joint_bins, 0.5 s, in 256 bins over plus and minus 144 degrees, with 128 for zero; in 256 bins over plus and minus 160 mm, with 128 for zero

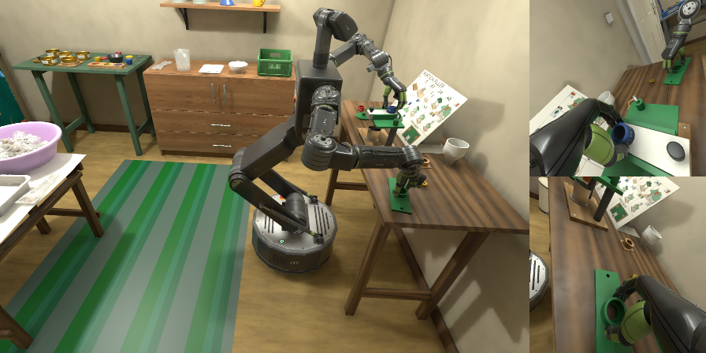R joints 100 105 -108 117 108 -54 -41, 328 -401 823, 0 1 -100, 71 71 0, 45, tips 15 15 124, 24 75 126, 6 75 125, -10 43 56, -22 42 51. L joints 113 43 -95 131 76 -50 55, 374 8 979, 5 -19 -98, -69 70 -17, 30, tips 15 -24 124, 24 -70 125, 6 -67 125, -10 -43 56, -22 -42 51. Torso joints 307. Base. Camera -157 -1244 1476, -2 80 -60, 100 5 3

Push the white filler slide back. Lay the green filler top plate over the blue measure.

128 128 128 128 128 128 128 80 127 128 128 128 128 128 128 128 128 128 128 128 128 128 128 132 121 126 125 132 121 127 39 128 128 128 128 128 128 128 128 128 128 128 128 128 128 128 129 128 128 128
